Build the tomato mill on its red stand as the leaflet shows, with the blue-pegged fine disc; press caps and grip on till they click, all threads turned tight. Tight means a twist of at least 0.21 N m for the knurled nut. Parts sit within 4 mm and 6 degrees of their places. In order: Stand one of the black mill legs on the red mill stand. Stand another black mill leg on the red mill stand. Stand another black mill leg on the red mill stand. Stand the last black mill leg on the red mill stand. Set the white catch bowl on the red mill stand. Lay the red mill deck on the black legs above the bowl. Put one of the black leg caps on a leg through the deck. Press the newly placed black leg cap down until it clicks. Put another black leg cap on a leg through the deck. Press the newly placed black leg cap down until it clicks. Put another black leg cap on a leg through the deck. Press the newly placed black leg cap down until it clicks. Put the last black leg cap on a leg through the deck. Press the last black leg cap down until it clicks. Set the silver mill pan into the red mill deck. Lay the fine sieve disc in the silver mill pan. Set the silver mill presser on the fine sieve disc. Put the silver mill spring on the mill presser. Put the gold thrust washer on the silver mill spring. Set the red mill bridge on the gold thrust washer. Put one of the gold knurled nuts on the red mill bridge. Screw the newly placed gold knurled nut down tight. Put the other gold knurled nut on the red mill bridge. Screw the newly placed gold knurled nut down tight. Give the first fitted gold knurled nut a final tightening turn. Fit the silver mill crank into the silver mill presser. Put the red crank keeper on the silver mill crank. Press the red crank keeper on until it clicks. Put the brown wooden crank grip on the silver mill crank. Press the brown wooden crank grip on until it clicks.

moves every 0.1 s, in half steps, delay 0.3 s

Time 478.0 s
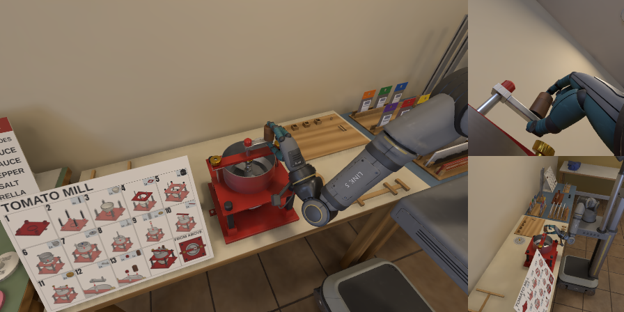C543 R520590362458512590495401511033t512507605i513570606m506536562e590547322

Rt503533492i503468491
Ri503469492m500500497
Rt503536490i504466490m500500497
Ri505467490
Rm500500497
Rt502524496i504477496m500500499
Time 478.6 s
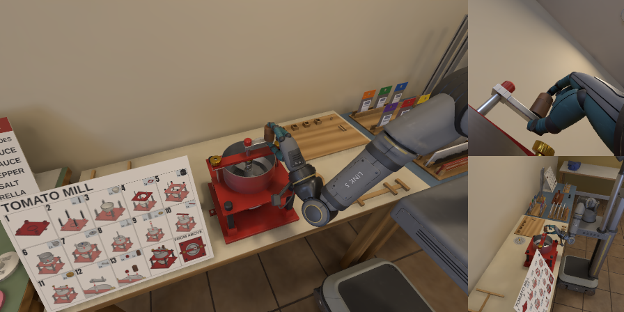C543 R520590362458512590495401511030t512509605i511568605m506536558e590547322

R501500503t501505500i500494500m500500501
R501502503t500499500i498500500
Rt500498500i498501500
Rt500499500i499502500
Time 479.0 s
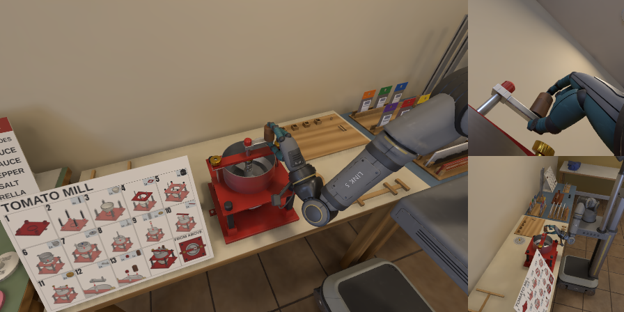C543 R520590362458512590495401511030t512510605i513568605m506536556e590547322

Rt500499500i500502500
Rt500494500i500506500m500500501
Rt500493500i501507500m500500503
Rt501495500i502505500m500500504
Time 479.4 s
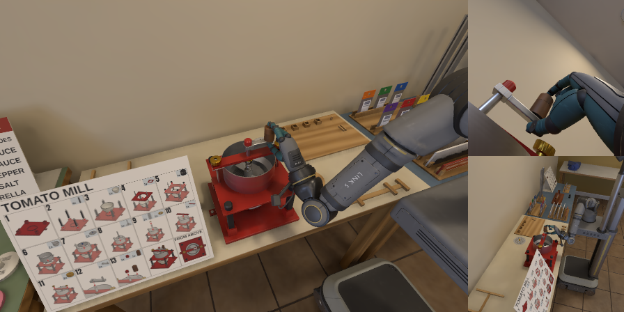C543 R520590362458512590495401511035t512506605i511571605m506536557e590548322

R505498498t501499500m500500504
R509498486
R516498474494500498500
R522496461484500492500
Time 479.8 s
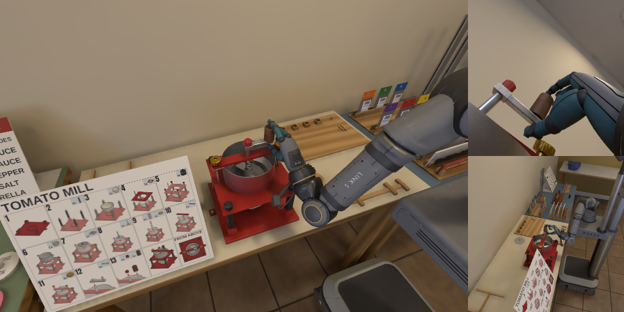C543 R520590362458512590495401511044t512500605i512577605m506536560e590548322

R523490457471502486500
R523476459462502481500
R521466465459500479500
R517460470457500479500
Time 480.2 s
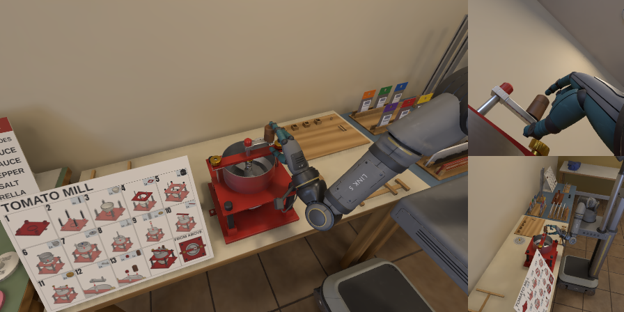C543 R522590358458517589493401515043t513501605i513577605m506536562e592543321

R516458472455500478500
R516458472455500478500
R516458472455500478500
R516458472455500478500
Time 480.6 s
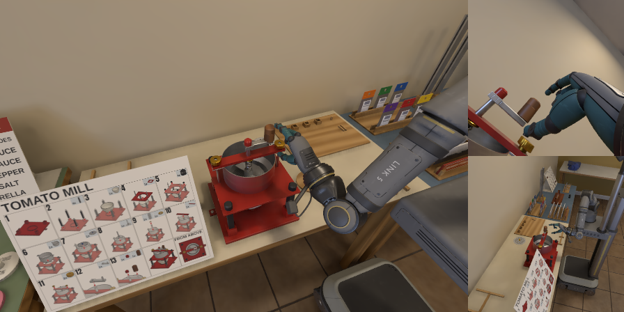C543 R525586352462540583483409537043t513501605i513577605m506536562e601531320

R515464476462500482500
R510476484474500489500
R505488491
hold
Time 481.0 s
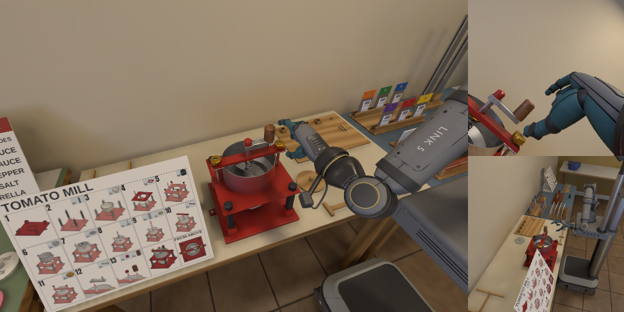C543 R527581347468564570473423558043t513501605i513577605m506536562e612522320

R502498501498500499500
hold
hold
hold
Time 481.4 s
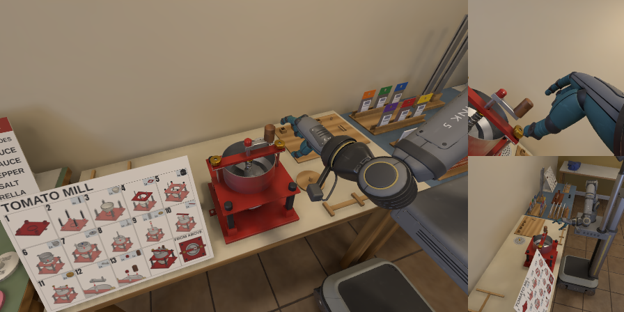C543 R528579345470570565471429564043t513501605i513577605m506536562e614520320

hold
hold
hold
hold
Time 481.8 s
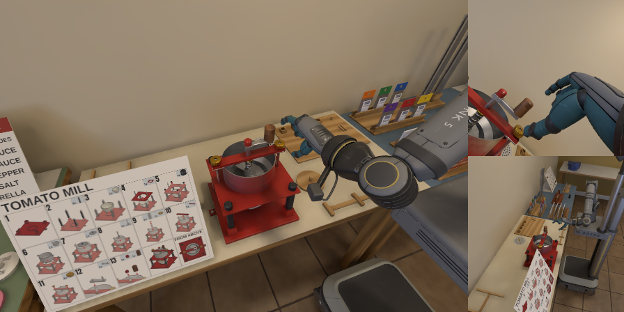C543 R528579345470570565471429564043t513501605i513577605m506536562e614520320

hold
hold
hold
hold
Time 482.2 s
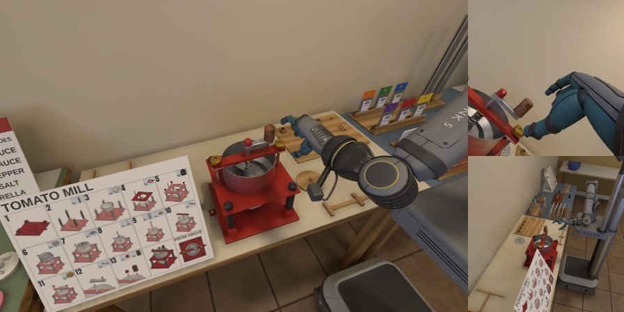C543 R528579345470570565471429564043t513501605i513577605m506536562e614520320

done
